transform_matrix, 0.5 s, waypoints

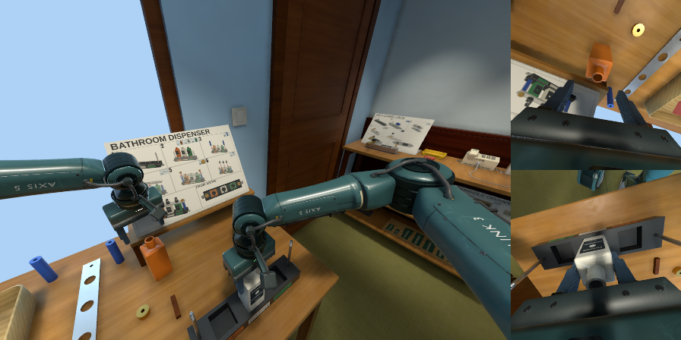R 371 -25 113, 1 -1 -100, -52 86 -1, 52. L 498 261 182, 19 16 -97, -68 73 -1, 78. Base. Camera 121 -10 545, 88 -9 -46, -11 -99 0
right matrix: -0.855 -0.518 0.009 0.371 -0.518 0.855 -0.005 -0.025 -0.005 -0.009 -1.000 0.113; gripper: 0.052
left matrix: -0.707 -0.681 0.191 0.498 -0.662 0.732 0.158 0.261 -0.248 -0.015 -0.969 0.182; gripper: 0.078
base: 0.000 0.000 0.000

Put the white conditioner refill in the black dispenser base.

right matrix: -0.855 -0.518 0.010 0.370 -0.518 0.855 -0.005 -0.025 -0.006 -0.010 -1.000 0.104; gripper: 0.042
left matrix: -0.707 -0.681 0.191 0.497 -0.662 0.732 0.158 0.261 -0.248 -0.015 -0.969 0.182
